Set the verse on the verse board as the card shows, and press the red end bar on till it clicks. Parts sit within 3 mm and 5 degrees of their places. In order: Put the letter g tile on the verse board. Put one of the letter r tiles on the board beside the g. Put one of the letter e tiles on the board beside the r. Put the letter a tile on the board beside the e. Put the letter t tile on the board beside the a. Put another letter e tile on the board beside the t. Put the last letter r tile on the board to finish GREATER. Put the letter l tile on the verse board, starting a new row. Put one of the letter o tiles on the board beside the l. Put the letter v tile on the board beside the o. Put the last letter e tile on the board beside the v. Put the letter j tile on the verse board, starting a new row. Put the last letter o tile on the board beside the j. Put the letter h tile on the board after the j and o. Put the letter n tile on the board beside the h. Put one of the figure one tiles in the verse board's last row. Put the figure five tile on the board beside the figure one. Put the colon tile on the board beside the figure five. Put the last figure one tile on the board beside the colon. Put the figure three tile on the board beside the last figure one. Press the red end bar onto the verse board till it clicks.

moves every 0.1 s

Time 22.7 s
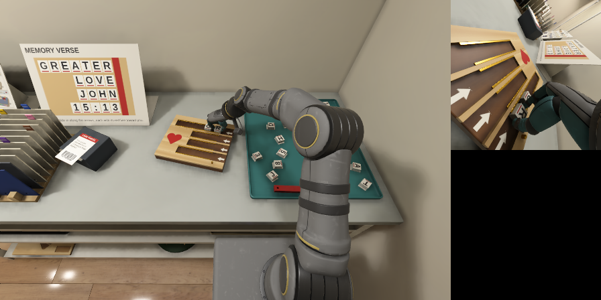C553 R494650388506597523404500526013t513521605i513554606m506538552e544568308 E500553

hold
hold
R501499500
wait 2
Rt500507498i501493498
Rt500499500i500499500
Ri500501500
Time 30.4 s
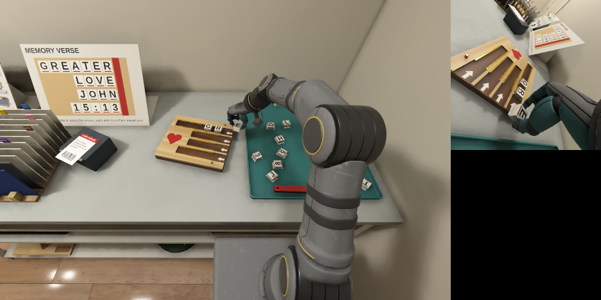C553 R511640382506600506409503541013t513520604i513553606m505538553e543560299 E500553

R478510509502477503500
R485512507501486502500
R491510505501493501500
R495507504
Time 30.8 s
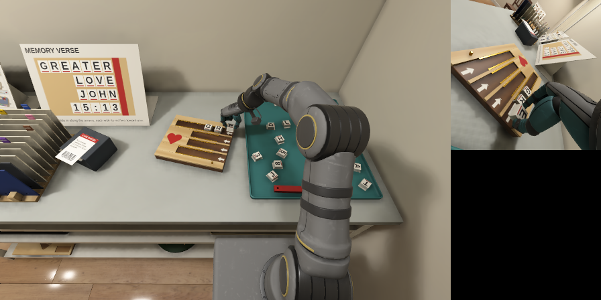C553 R506643384503600508403500525013t513520604i513553606m505538553e543565306 E500553

Rt502514497m500500499
hold
hold
hold
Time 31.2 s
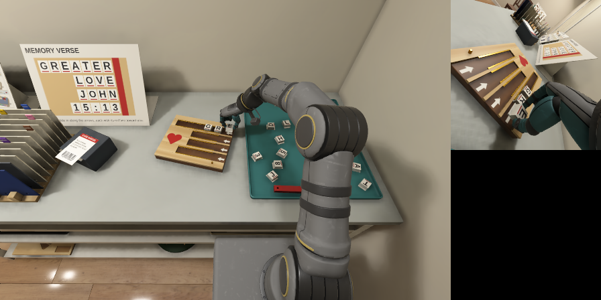C553 R505644385502600509403500525013t513520604i513553606m505538552e543566307 E500553

R499506500
R497511500
R497514500
R499512501
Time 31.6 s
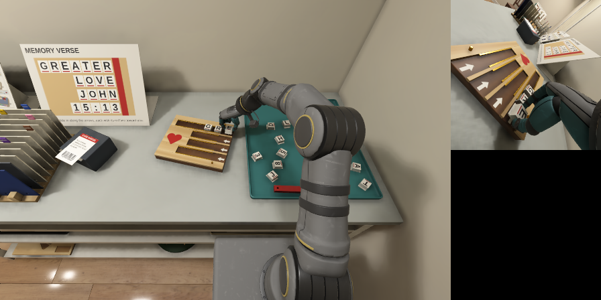C553 R504647385502600509403500525013t513520604i513553606m505538552e543567307 E500553

R500508503
R501505504
R501504502505500499500
R500504499510500498500
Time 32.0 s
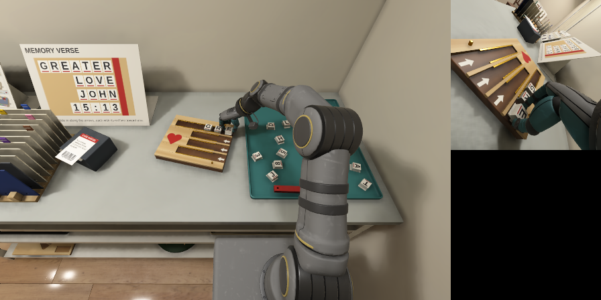C553 R504649386503599511403500525013t513520604i513553606m505538552e543568309 E500553

R499504497513500497500
R496504497512500497500
R492502499
R488501501504500499500
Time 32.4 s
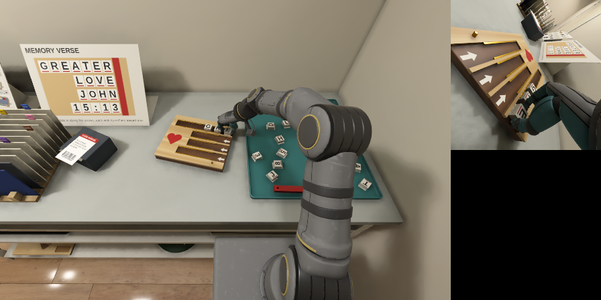C553 R503650386506597522403500525013t513520604i513553606m505538552e544565306 E500553

R485500503
R483500503
R482500504
R482499504
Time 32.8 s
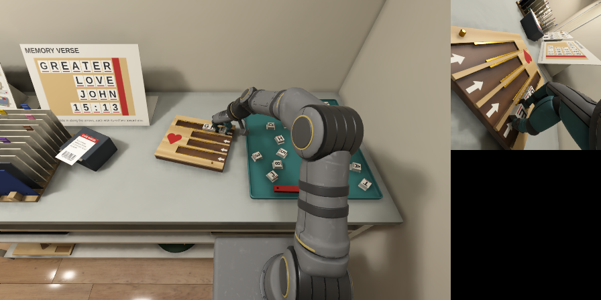C553 R497650387506597523403500525013t513520604i513553606m505538552e542566307 E500553

R484500504
R488500503
R492500502
hold
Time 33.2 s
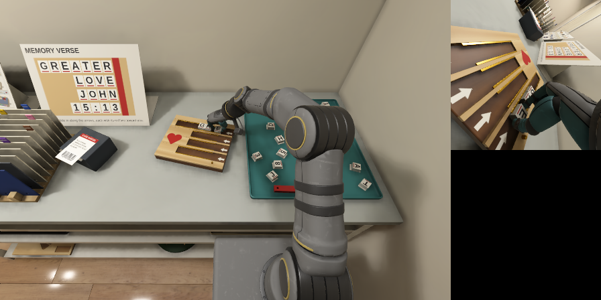C553 R494650388506597523403500525013t513520604i513553606m505538552e539567308 E500553

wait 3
Rt501507499i501493498
R501499500t501500500i500499500
Rt500499500i500501500
R501497500t500499500i500502500
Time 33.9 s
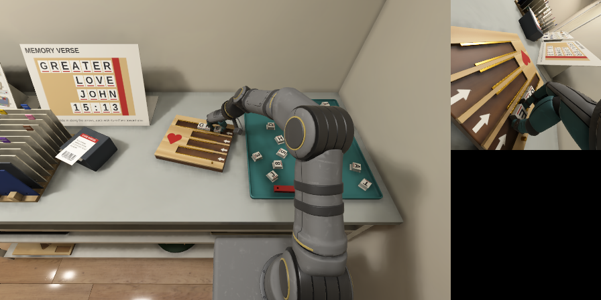C553 R493650388506597523403500525015t513518605i513555606m505538552e539567308 E500553

R501491500t500498500i500502500
R501483500t500497500i500503500e495493493
R506477498500503500500t500492500i500510500m500499504
R515474496499506500500t500488500i500515500m500499505
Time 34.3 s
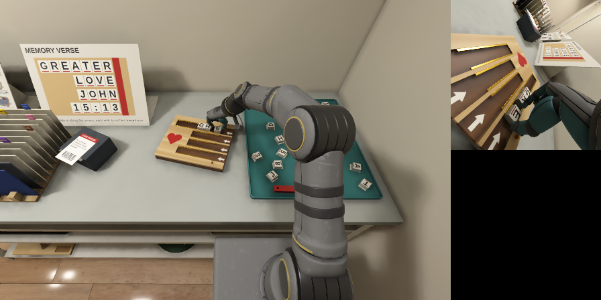C553 R494645388506597523403500526023t513514605i513561606m505537554e538566306 E500553

R530477491498511500500t500491500
R545482487497517501500t500496500m500500505
R561488482496523501500m500500505
R573494479495527501500
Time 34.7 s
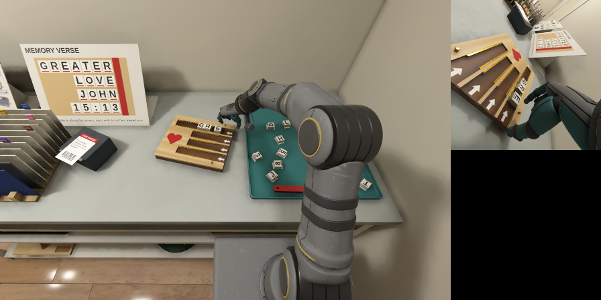C553 R508640383509598519410500543034t513507605i513571606m505536560e541559299 E500553

R580498477495530502500m500500503
R582499476495531502500
R583500475495532503500
R583500474495532503500
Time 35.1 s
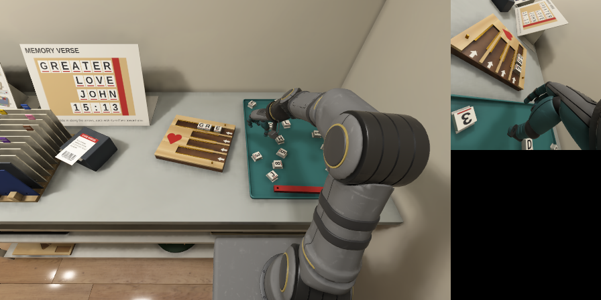C553 R534639376511599510429501571034t513508605i513571606m505536562e545553288 E500553

R584500474496532503500
R583500474496532503500
R583500473497532503500
R583500472498532504500
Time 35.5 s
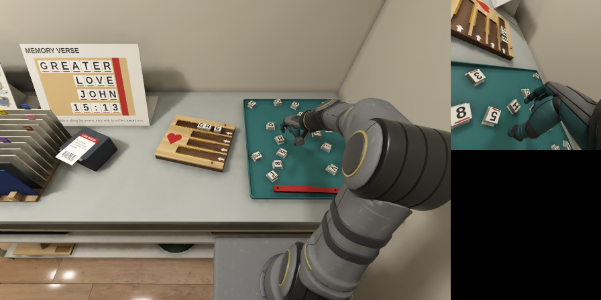C553 R560639367510599503458501591034t513508605i513571606m505536562e548550281 E500553

R583500471498532504500
R583500471499532504500
R582500470499532504500
R582500469500532504500
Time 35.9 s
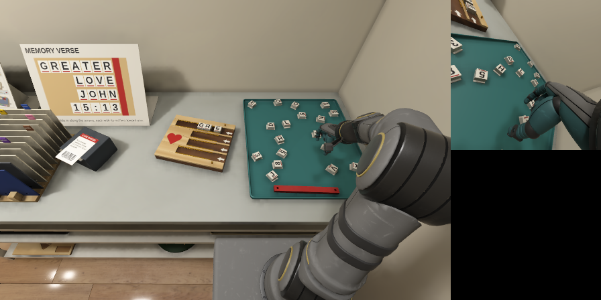C553 R585639358505600499491501600034t513508605i513571606m505536562e551550278 E500553

R579501468500532504500
R575503469501530503500
R564508473501526502500
R553513479501521502500
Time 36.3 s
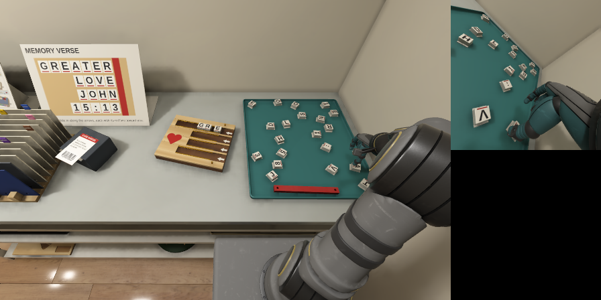C553 R608641348501600500523500597034t513508605i513571606m505536562e555551278 E500553

R538516486501515501500
R526515492500509501500
R515511497500505500500
R507507500
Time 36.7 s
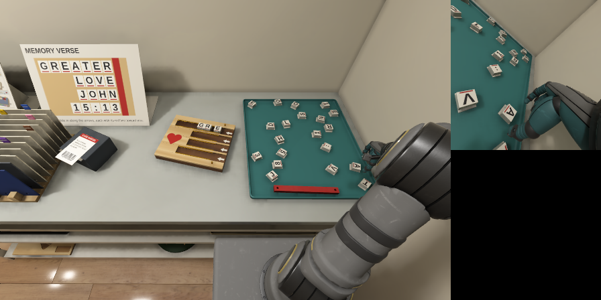C552 R613644350499600500533500595034t513508605i513571606m505536562e557551285 E500553

hold
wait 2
R500500501
hold
R499505502t500504500i500497500
